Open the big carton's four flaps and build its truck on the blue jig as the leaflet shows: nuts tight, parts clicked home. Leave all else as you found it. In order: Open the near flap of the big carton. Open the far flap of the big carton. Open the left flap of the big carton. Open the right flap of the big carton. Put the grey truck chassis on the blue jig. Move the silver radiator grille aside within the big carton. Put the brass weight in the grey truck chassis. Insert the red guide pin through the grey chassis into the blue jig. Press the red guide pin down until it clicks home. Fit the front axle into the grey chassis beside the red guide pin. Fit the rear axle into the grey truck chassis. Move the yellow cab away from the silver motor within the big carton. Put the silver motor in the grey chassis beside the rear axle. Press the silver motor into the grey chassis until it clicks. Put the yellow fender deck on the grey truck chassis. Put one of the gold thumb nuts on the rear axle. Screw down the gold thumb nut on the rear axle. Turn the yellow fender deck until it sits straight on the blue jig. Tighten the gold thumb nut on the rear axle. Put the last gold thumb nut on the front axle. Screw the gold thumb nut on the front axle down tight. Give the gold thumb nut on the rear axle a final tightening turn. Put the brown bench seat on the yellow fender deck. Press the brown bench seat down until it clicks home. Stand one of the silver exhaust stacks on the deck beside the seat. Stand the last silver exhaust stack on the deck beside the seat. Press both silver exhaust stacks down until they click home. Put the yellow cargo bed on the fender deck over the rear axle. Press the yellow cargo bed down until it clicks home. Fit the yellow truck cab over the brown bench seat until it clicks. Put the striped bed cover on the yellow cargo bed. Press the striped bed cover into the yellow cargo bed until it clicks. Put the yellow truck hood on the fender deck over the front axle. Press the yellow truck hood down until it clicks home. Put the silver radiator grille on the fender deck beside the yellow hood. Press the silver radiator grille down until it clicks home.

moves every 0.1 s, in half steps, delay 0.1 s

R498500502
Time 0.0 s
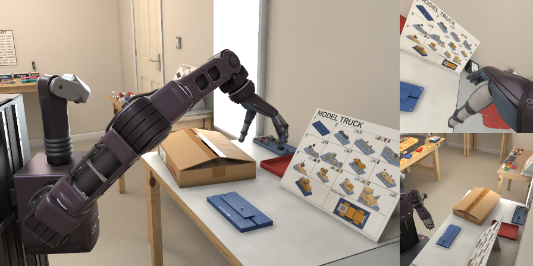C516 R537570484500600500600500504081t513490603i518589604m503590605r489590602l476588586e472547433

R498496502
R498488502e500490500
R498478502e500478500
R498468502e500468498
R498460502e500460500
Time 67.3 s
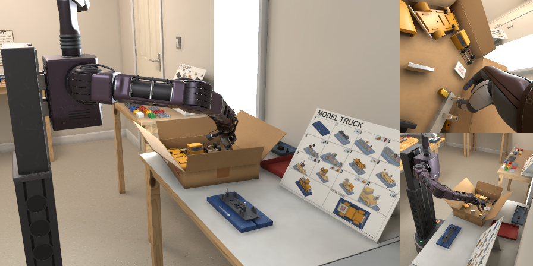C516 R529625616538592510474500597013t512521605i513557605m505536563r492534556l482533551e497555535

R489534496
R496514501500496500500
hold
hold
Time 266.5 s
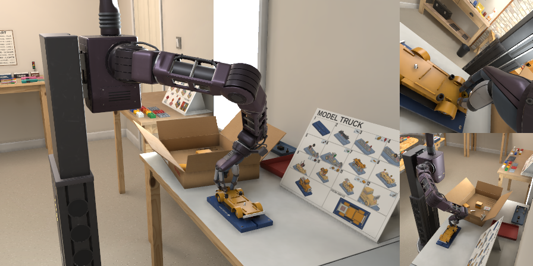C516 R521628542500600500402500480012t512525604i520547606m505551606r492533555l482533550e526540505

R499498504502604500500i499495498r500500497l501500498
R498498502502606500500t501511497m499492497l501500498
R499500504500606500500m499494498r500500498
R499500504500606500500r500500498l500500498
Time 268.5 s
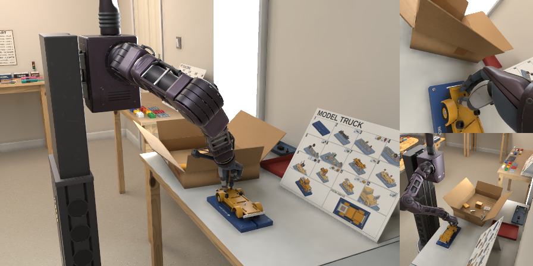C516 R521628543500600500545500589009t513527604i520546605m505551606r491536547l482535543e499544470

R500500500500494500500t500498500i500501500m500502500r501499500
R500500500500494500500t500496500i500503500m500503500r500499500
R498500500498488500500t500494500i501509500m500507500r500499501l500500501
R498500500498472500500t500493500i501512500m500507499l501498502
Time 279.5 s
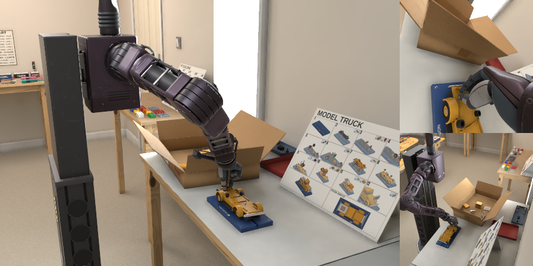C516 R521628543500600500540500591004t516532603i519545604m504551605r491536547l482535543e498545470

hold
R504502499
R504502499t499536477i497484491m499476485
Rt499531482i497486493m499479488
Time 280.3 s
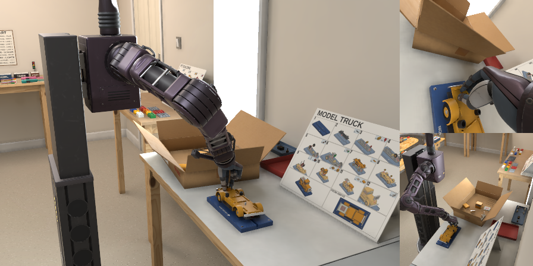C516 R521628543500600500543500590006t516530603i519546604m505552605r491536547l482535543e498545470

R502500498500494500500t498491500i500510500m500508499r500499503l500499503
R502500500500492500500t497491501i500512501m500508500
R502498500500478500500t497494501i500513501m500503500r500498506l501498505
R500496502500462500500t498496501i500512502m500499501l500500503
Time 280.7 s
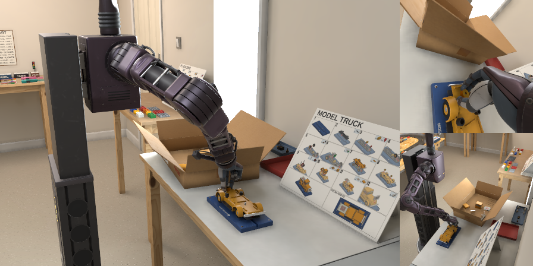C516 R521628542500600500538500592019t515524603i520552603m505559605r491535549l481535545e498544470

R501496504500452500500t498498501i500511502r500500503
R501496504500448500500i500509502m500498500r500500502l500500501
R503498504500450500500l500500501e517504515
R500498502500448500500i500496500r500500502
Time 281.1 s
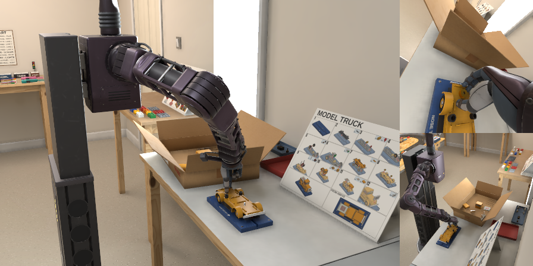C516 R521628542500600499507501600029t513520605i520564606m505559606r491534553l481534548e503540473

R496500503500442500500t500501500i501494500l500500501
R498502502502430500500r500500501
R500506502500430500500i500497500
R500504502500456500500i500498499
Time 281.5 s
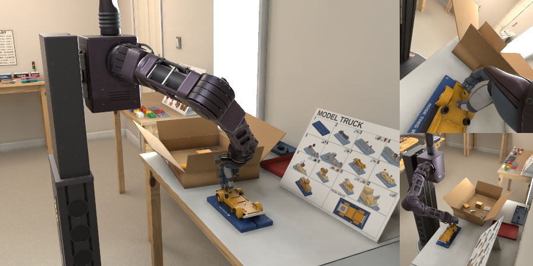C516 R521628542500600500466500594026t512520605i520560606m505558605r491534555l481534549e506543477

hold
Ri500497499
Rm501503501
Rt500503500i500499500m501500501l501499501
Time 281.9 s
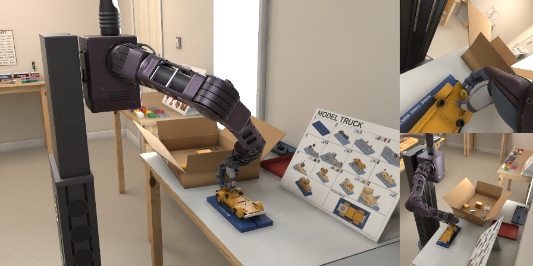C516 R521628543500600501448499585025t512520605i520560605m505556604r491534555l481534549e509545479

R498504500t500506500i499500500m500497501
R496504501498504500500i500501500
R496504501498508500500t500506500m500496501
R498502500500508498500t500506499m500496500
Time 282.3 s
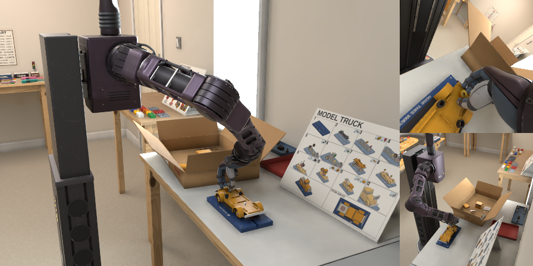C516 R521628543499600500449499586019t512525605i519559605m505553605r491534555l482533550e509545479

R498502500500508498500t500503499i500499500m501500500
R498502500500508498500t502520492i499490498m499492496r500500499l500500499
R498502502498514500500t505535481i498481494m499484491r500500497l500500498
R498502502498522500500t507542472i497478491m499479488l501500498
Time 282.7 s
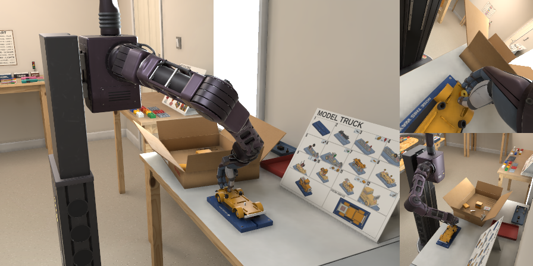C516 R521628543500600500453500589015t512527604i520558605m505552605r491534555l482533550e508544478

R498502502500536500500t507540473l501501498
R498502502500550498500t507540473i497478491r500500498l501501498
R500502502498558498500t506539474i499478492m500480488r500500498
R500504502498560498500r500500498l500500498
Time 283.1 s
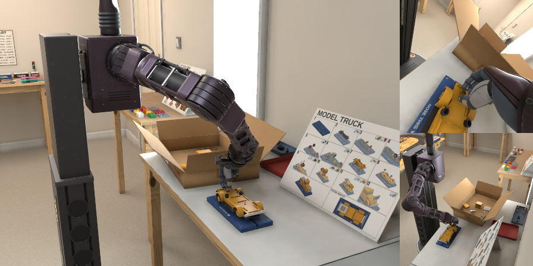C516 R521628543499600500476500597010t514531603i518557604m503550604r491534552l482534547e505543475

R500504502500560498500t503536476r500500498l500500498
R498504502500558500500e474508480
R500504502500554500500t500535476r500501498l500500498
R500504502498552500500
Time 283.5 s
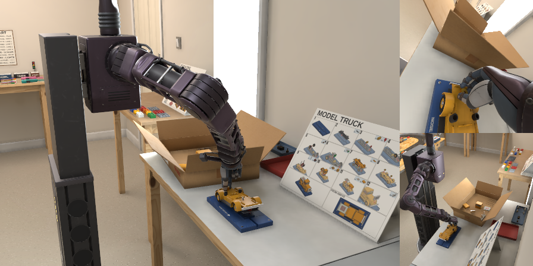C516 R521628543500600500517500599008t517533603i523556605m504550604r492534550l482534545e501543472

R502504502500542498500
R504504501500526498500m499479487r500501498l500501499
hold
R507504503
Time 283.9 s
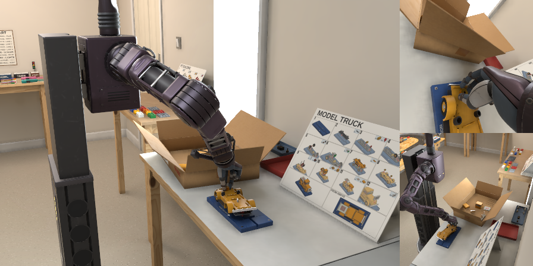C516 R520628543500600500544500590008t516532603i524556605m505551605r492535548l482534544e497545469

hold
Rt500530483i494482493m499483490
R506504501498498498500t499513495i497493498m500493497
R506504501498496498500t500499500i500501500m500501500
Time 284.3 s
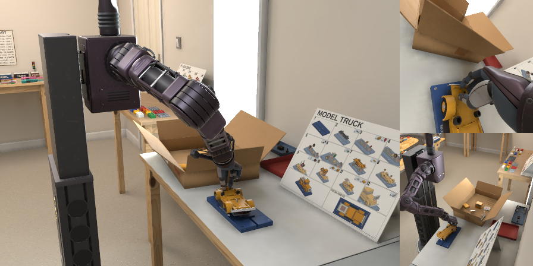C516 R520628543500600501544500590009t516532603i524556605m505551605r492536547l482535543e497545469

R504504501498494500500t500498499i500503500m498503500
R502502502500494500500t500497499i501505500m499505500
R502500502500492500500t498492500i499507500m500507500r500498502l500500501
R500500502500490500500t497491501i497507501m500505500r500499505l501498504
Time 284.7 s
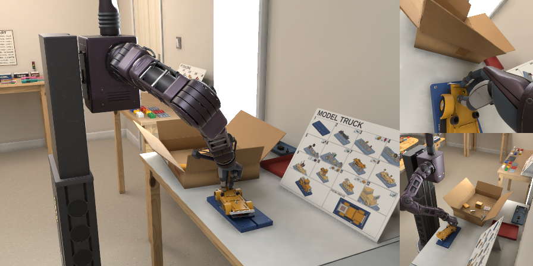C516 R521628543500600500541500591015t516528603i524558604m505553605r492536547l482535543e497545470

R498498502498476500500t497492501r500500504l500499503
R496496503498458500500t498496501i497498501m501502501r500500503l501498504
R500496502500448500500t499499501i498495500m501501501r500499504l500499504
R502498502500446500500i499494500r500499504
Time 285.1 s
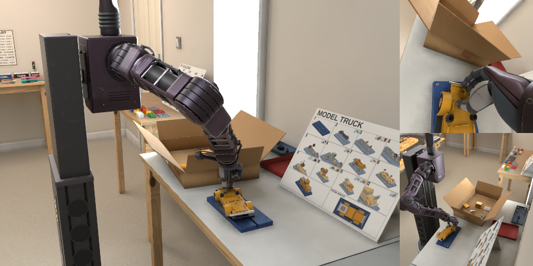C516 R521628542500600499524501597029t513519604i521564605m505557604r492535552l482533546e500543471

R500498502500446500500t500508498i499497499m500497499r500500502l500500502
R496498503500444500500t500501500i500498500m500501500r500500501
R496502503502436500500i500498500m500501500
R498506502500424500500m500503501
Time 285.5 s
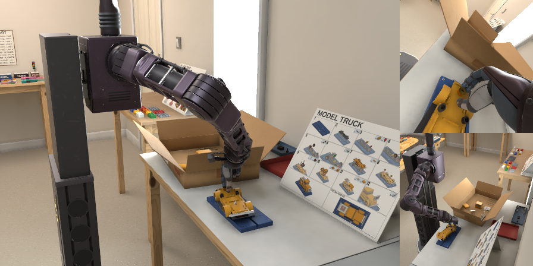C516 R521628542500600499486501599021t513524604i520559605m505556604r492534555l482532550e504543474

R498506502500436500500
R498506500500468500500
Ri500495499m500504502
R498504498498498500500t499500500
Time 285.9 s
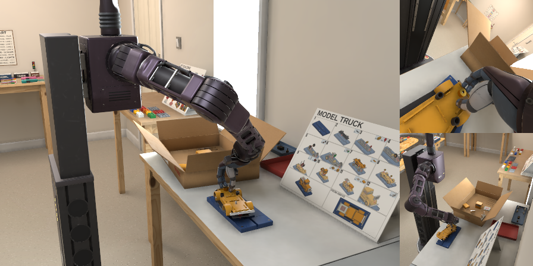C516 R521628543500600501448499586026t514521605i520561606m505557604r492533555l482532550e508545479

Ri500494499
Ri500493499m500504502
hold
Rt499505500i500497499m500497501
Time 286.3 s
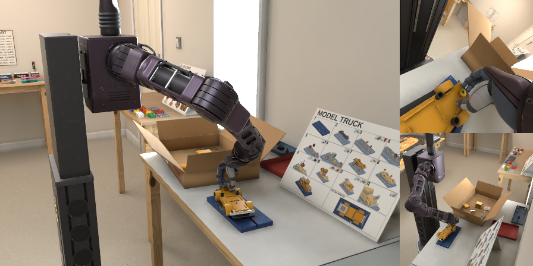C516 R521628543500600500448499585026t513521605i520561606m505557605r492533555l482532550e508546479

R497506496498504498500t500505500i500498500m500496501
R497506496498506498500t500505500m500495500
R499506496498508500500t500505500i500499500m500495500
R499506496498508500500t500504500m500495500
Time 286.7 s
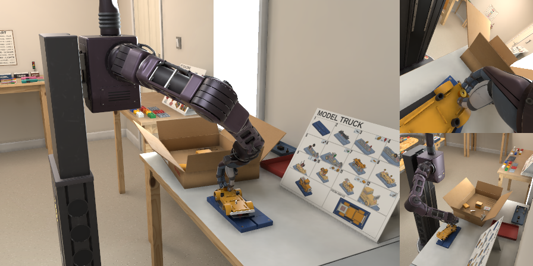C516 R521628543500600500450500587019t513525605i520560606m505555605r492533555l482532550e508545478

R500506498498508498500t500504500m500495500
R500504498498510498500t500501500m500499500
R500504498500518500500t502514495i499490498m500494497r500500499
R500504498500530500500t504530484i498482494m499486492r500500498l501501498
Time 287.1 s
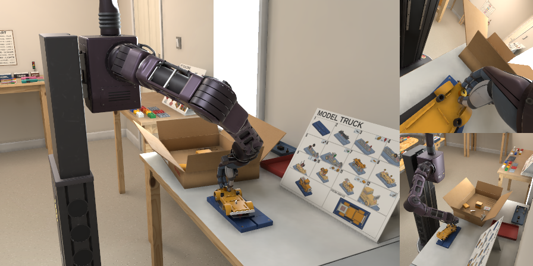C516 R521628543500600500456500590016t512528605i520561606m505552606r492533555l482532550e507545478

R500504500498546498500t507541472i497474490m499479487
R498506500498556498500i497474490m499483490r500500497e485484482
R496506501498560498500t510532478i496473489m500490494l500500498
R497508494498560500500t508525483i497482494m500490496r500500498l500500498
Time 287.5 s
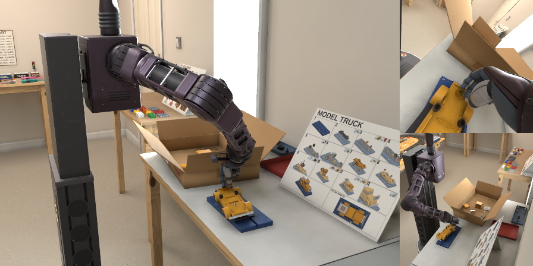C516 R521628544500600500487500599000t510541600i522553604m505543600r492534553l483533548e504543475

R497508492500558500500t506520487i495489496m500492498r500500498e474506480
R496508491500556500500t504516491i494494498m500494499r500500498l500500498e468518479
R496508491498546500500t504511493i496496498m501496500r500501498l500501498
R494508491498526500500t503512493i498494498l500501499
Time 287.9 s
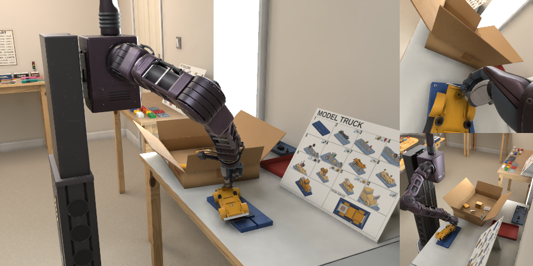C516 R522628544500600501527500596000t512542600i520550603m505544600r492533550l482533545e500544471

R495506495t503513492m500495499
Rt502505497i499498500m499499501r500501498l500501498
R498500500500500500500t501497501i499502501m499503503
Rt501490503i500506502m500507504
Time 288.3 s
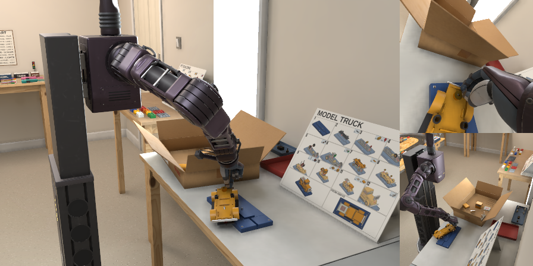C516 R522628543500600500533500594000t513541600i520550603m505545601r492535548l482535544e498545470

Rr499501500
Rt500492503i500502501m500502502r499500501l500499502
Ri500499500r500500502
Rt500495503i500498500m500501502r500499502l501499503
Rt500498501i500497499m500500501r500500502
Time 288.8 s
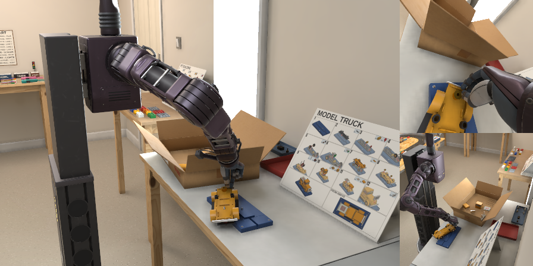C516 R522628543500600500533500594000t513540600i520554605m504546603r492535549l482534544e498545470

Rt500500501i500497499m501499500r500500502
Rt500501500i499497499m500498499l500500501
Rt500497502i499500500m501500500
Ri500499500r500499501l500500501
Rr500499501
Rl500499501
Rr500500501
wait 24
Rm499500500
hold
hold
hold
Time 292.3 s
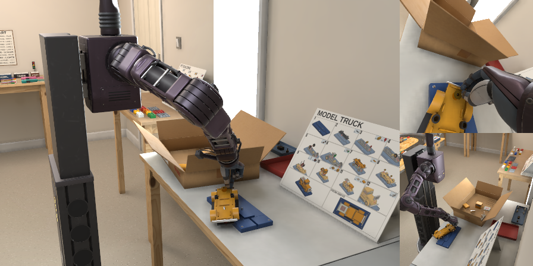C516 R522628543500600500533500594000t513541601i520552604m504545604r492534553l482533548e498545470

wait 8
R496498501
R496492501
R496486503t500498501
R496480503m501499500
R498474502t500497501i500501500m501500500r500500499l501501499
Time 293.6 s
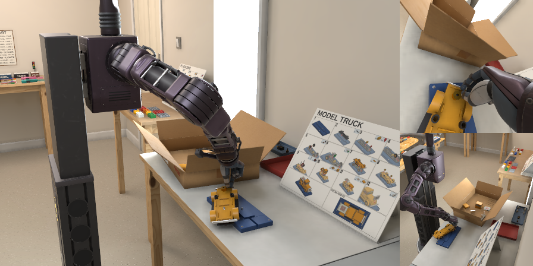C516 R522626543500600500533500594000t513540601i520551604m504546604r492534553l482533548e498544470

R498472502t500502499i500498499m500498499
R498480502t499497503i500498501m500497501r500500503l500500503
Ri500499501
Ri500499501
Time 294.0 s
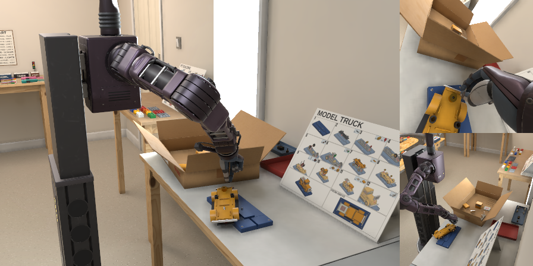C516 R521622543500600500533500594000t514539602i520550604m505545604r492534552l482534547e497541468

Rt499500501i500496500m500498500r500500501
hold
Ri500495500
Ri500495500
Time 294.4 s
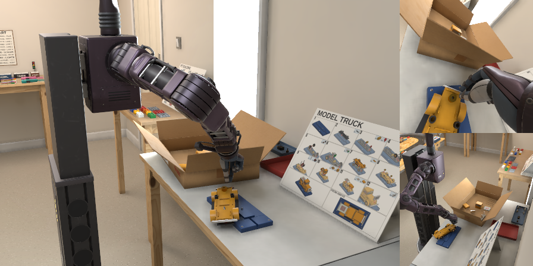C516 R521621543500600500533500594000t514537605i520547605m505543606r492534555l482533550e497541468

R500500502i500495500
Rt499504498i500499499m500497499l501500499
Rr500500498
Ri499500499l500500498
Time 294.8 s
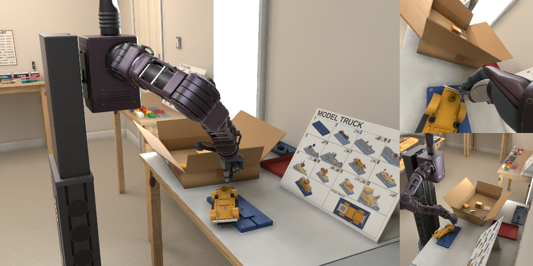C516 R522621543500600500533500594000t513536605i520544606m505543606r492534555l482533550e497541468

Rt500505498i499498499r500500498
Rm500497498r500500498l500500498
R498500498500508500500t499500500i500501501m500501500
R497498492500520500500t499483503i502516503m501517503r500500501l501500500
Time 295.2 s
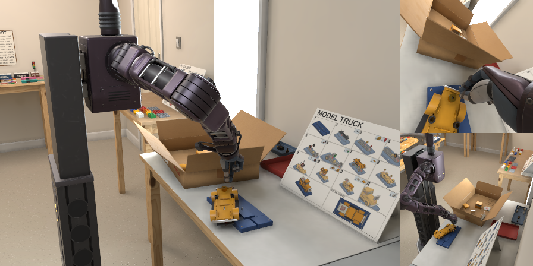C516 R522621543500600500534500594000t514538604i520545605m506542605r492534553l482533548e497541468

R493496485500530500500t499465502i501531501m501530502l500500501
R493496483500536500500t499460500i500531500m500536500
R493496483500538500500i499524497m499527497r500500502l500500502
R495496483500538500500i499512498
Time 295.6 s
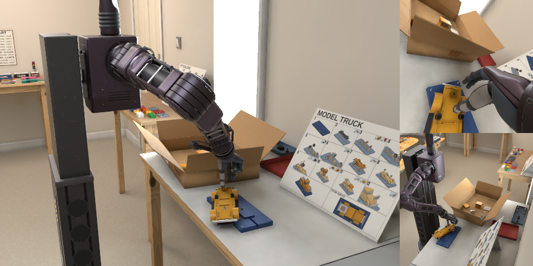C516 R520621540500600501554500584057t513505607i521575607m506573608r492534554l482533549e494540466

R495498483500538498500
R495498483500538498500
R493500483502538498500
R493500483502536498500
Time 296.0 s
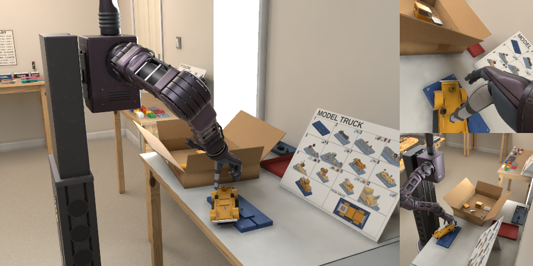C516 R520620536501600501574499567075t512496605i520583605m505583605r492534555l482533550e492539465

R495502483502536498500
R495504483504538497500
R493506483504538497500
R493506483503536495500
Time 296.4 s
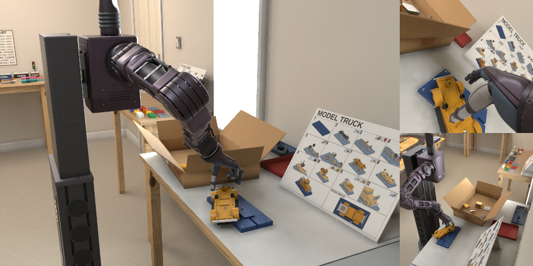C516 R519621532503600503590496544075t512495605i520583605m505583605r492534555l482533550e491540464

R495508483503536495500
R495510483505536495500
R493510483505536493500
R493510485505536493500
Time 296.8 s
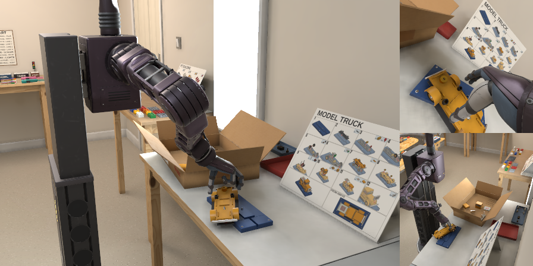C516 R518623528508600505598492519075t512495605i520583605m505583605r492534555l482533550e491542465

R493510485503536495500
R494510487503532495500
R496506489501524496500
R497504494502512498500
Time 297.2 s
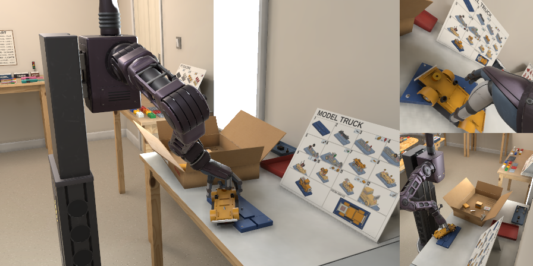C516 R517625524513599505599487495075t512495605i520583605m505583605r492534555l482533550e491547466

hold
R500500502
hold
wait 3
R501510504
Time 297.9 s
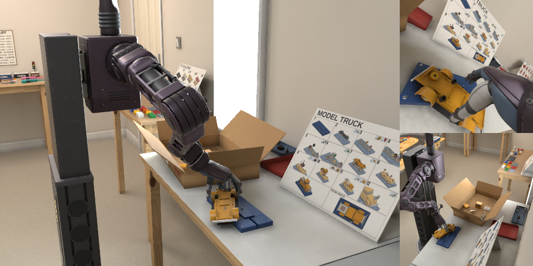C516 R517625524514599506599487492075t512495605i520583605m505583605r492534555l482533550e491548467

R503520506498500502500
R503522506
R503520506
R503520504
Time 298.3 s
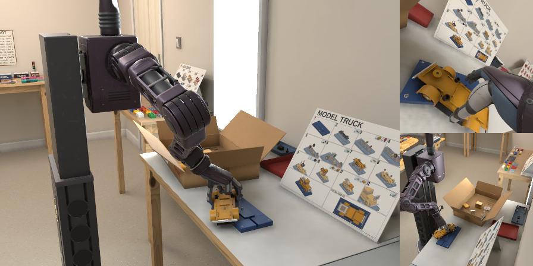C516 R517629524513599505599488492075t512495605i520583605m505583605r492534555l482533550e492551468

R500520502e507508507
R500512502
hold
hold
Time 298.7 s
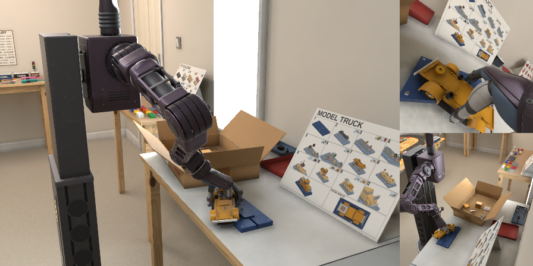C516 R518632525513599505599488492075t512495605i520583605m505583605r492534555l482533550e493553469

hold
Rt500504500i500496500m500495500
hold
Ri500496500m500495500
Rt500503500i500496500m500495500
Rt500503500i500496500m500495500
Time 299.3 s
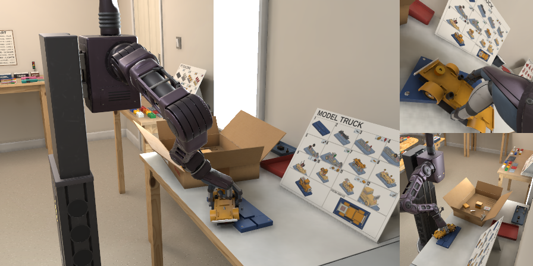C516 R517632525513599505599488492066t512499605i520579606m505578605r492534555l482533550e493553469

Ri500496500m500495500
Rt500503500i500496500m500499500
Ri500496500m500501500
Rt500503500i500501500m500501500
Rt500502500i500499500m500497500
Rt500511500i499494500m500493499r500500498l500500498
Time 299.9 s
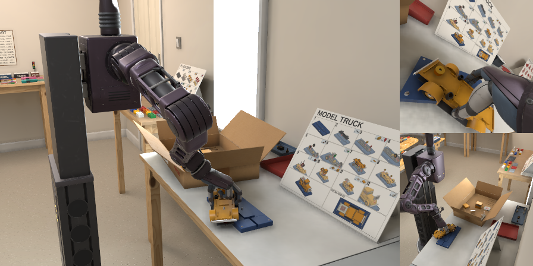C516 R518632525513599505599488492060t513503605i520575605m505575605r492534555l482533550e493553469

Rt501519499i499488500m500488499
Rt501522498i499488499m500489498r500500497l501500498
Rt501523498i499487499m500488498l501500498
Rr500500498
Rr500500498l500500498
Rr500500498l500500498
hold
R500494502500500502500r500500498l500500498
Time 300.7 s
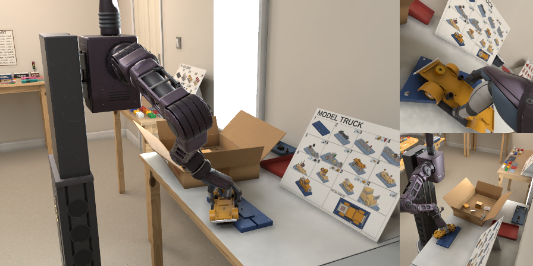C516 R518632525512599505599488492056t513505605i520573605m505573605r492534551l482533546e493553469

R500490502499500504500
R503486504495500509500
R505486505492498514500r500501498l500501499
R507488505492496514500
